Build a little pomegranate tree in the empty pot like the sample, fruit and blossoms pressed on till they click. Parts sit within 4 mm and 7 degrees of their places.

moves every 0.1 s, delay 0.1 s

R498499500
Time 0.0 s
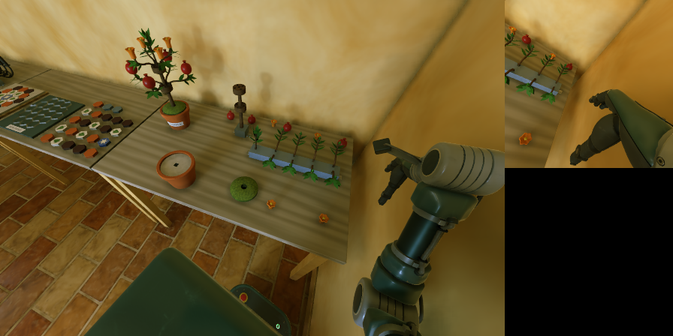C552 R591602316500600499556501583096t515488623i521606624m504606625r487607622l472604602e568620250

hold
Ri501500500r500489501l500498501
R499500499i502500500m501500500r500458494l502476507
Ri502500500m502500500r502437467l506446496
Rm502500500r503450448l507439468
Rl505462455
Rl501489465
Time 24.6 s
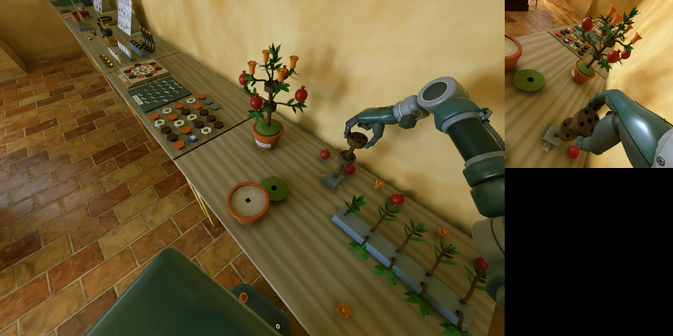C552 R590606363500600500434500576053t515514624i524581626m506582626r491540564l479539558e598565266

R498496499t501517497i499490499m500490498r500500497l501501498
R498490500l501501498
R498483500r500500497l500500498
R498477499
R498475499r499500497l500500498
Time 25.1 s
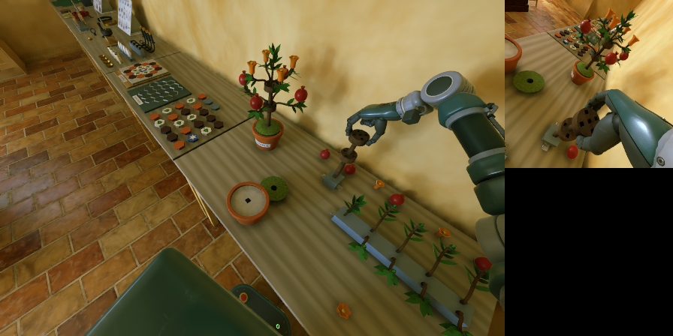C552 R590602363500600500434500576052t515514624i524581625m506581625r491540560l479540554e598563266

R498475499
R498479499
R498487499t500518497r500501499l500501499
Re499494502
hold
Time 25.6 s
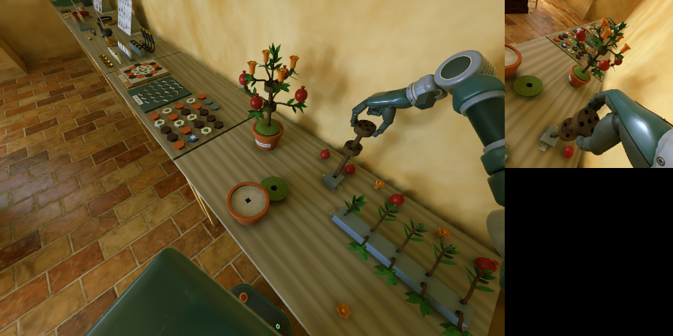C552 R590593363500600500434500576052t515514624i524581625m506581625r490540557l478541552e599559267

Rr500502499l500501499
hold
hold
hold
R497499500
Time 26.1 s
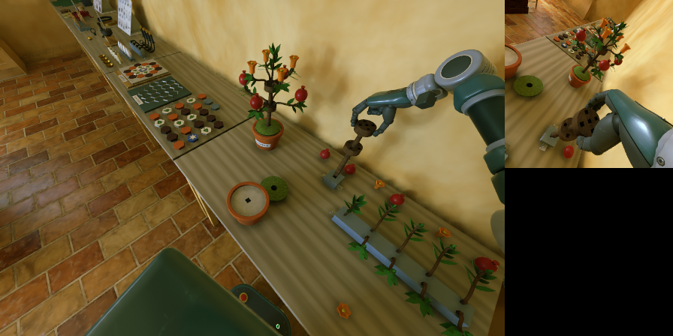C552 R590593363500600500434500576052t515514624i524581625m506581625r490542556l478542551e599557267

hold
hold
hold
R491491496
R482484493
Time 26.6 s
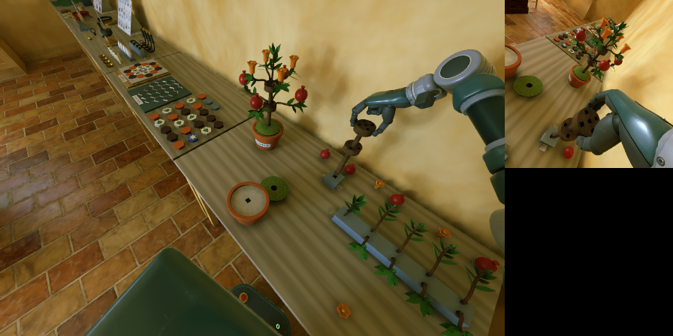C552 R589593363500600500435500576052t515514624i524581625m506581625r490542556l478542551e599557267

R466479487
R452481481500501500500
R443482477
R440482476e506493493
R439481477499501501500
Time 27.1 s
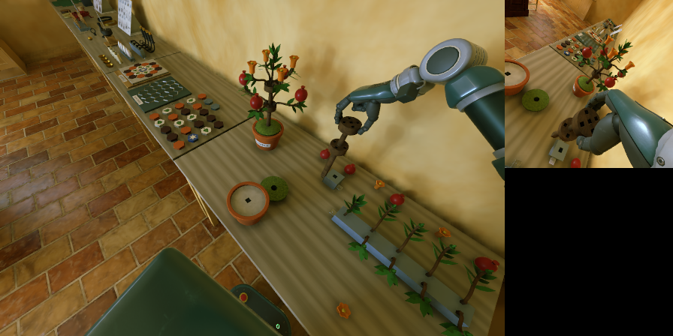C552 R572585356500600500435500576052t514514624i524581625m506581625r490542556l478542551e603556262

R439481477499502501500
R440482477
R440482477500502500500
R440482477e491485511
R439483476e488483514
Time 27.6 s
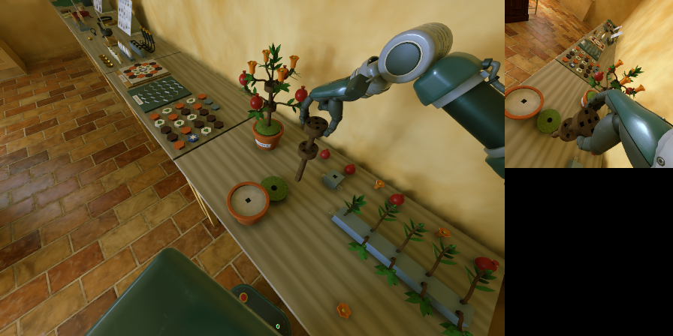C552 R540575344500600500438500578052t514514624i524581625m506581625r490542556l478542551e603551263

R439483476499501501500e485482516
R439484476499502501500
R440486477
R443489478500501500500
R451499481
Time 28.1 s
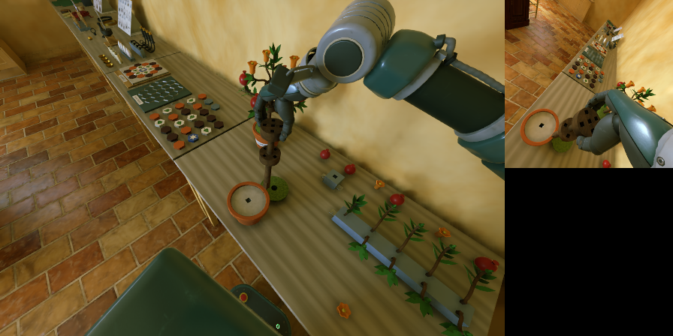C552 R510567332499600499439500579052t514514624i524581625m506581625r490542556l478542551e595542271

R462510485
R478517491
R490518496
R497512498
hold
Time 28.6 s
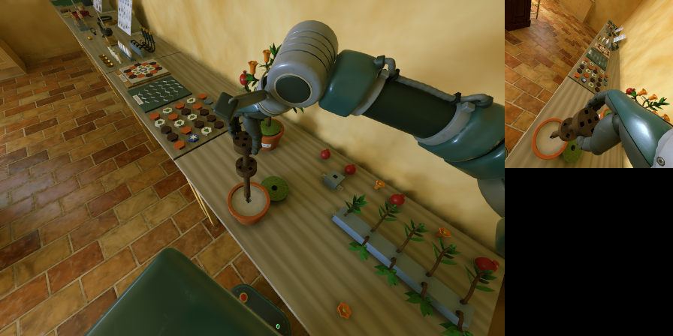C552 R497573327499600499440500580052t514514624i524581625m506581625r490542556l478542551e587541277

hold
hold
hold
hold
R500499500
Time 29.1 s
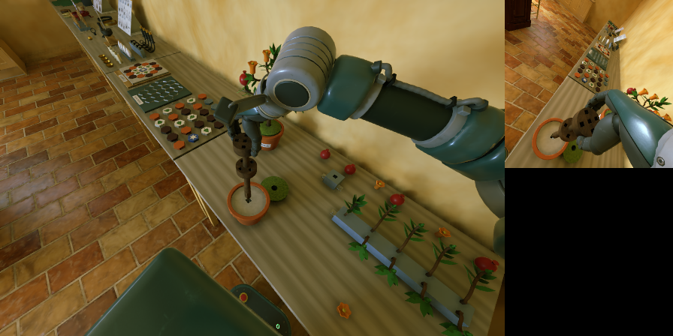C552 R497574327499600499440500580052t514514624i524581625m506581625r490542556l478542551e587542277

R500499500
R500499500t502518497r499501499
hold
hold
hold
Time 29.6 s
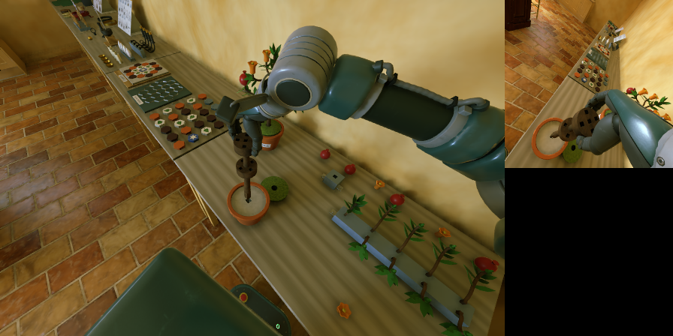C552 R498574327499600499440500580052t515514624i524581625m506581625r490543556l478542551e588542277

R499501501500501500500
R499503503499501500500
R499504503
R499503501
R499505499
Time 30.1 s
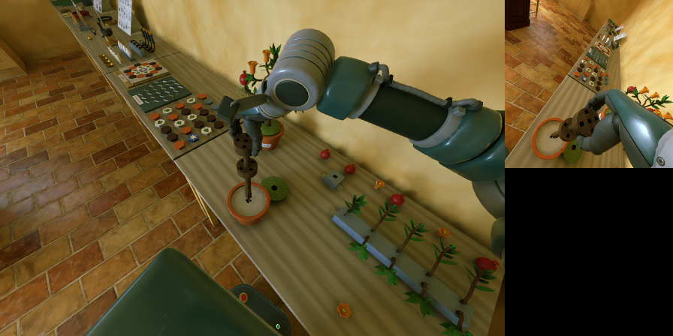C552 R498575328499600498440501580052t515514624i524581625m506581625r489543556l478542551e587543278

R499507498
R499510499e502504499
R499511499e502504499
R499510499e502504499
R498507499
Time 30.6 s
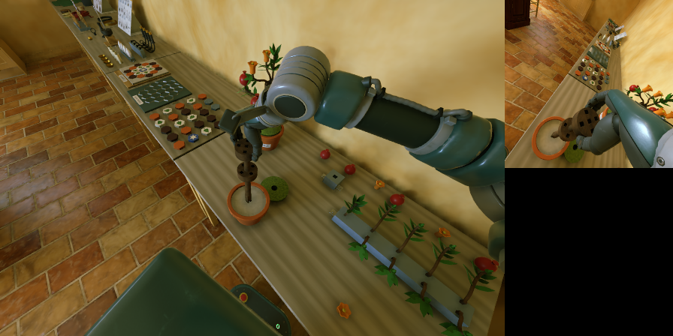C552 R498580328499600498440501580052t515514624i524581625m506581625r489543556l478542551e588545277

R498505500
R498505499
R499505499
R499504499
hold
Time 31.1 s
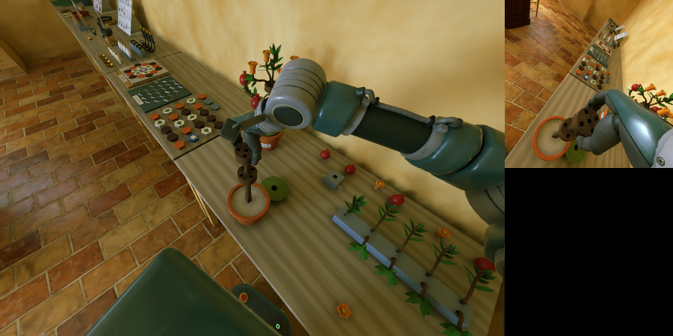C552 R498583328499600498440501580052t515514624i524581625m506581625r489543556l478542551e588547277

hold
hold
R499506499t500518497i500491499
R499513499
R499517499
R499515499
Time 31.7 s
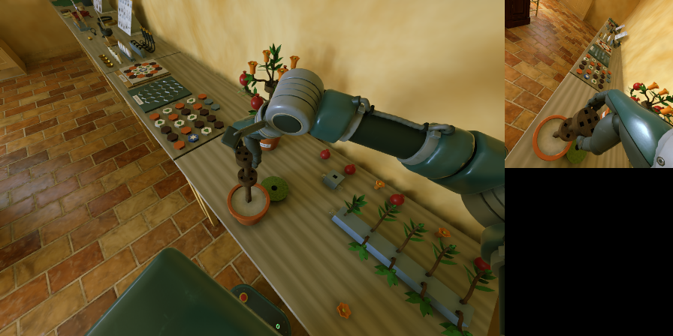C552 R498587328499600498440501580052t515514624i525581625m506581625r489543556l478542551e588549277

R499510499
R499506500
R499504500
R499504500
R498502499
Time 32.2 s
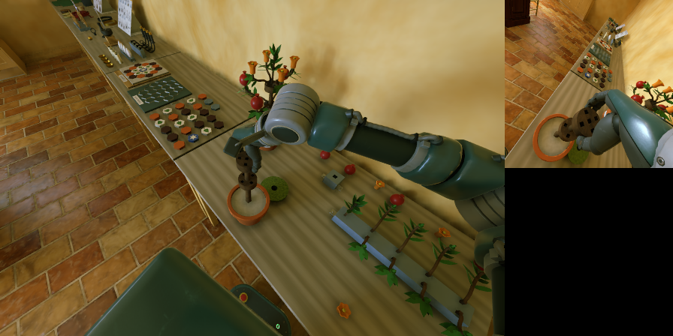C552 R498591328499600498440501580052t515514624i525580625m506581625r489543556l478542551e589552277

hold
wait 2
R499498499
R499496499
R499491500
R499485500
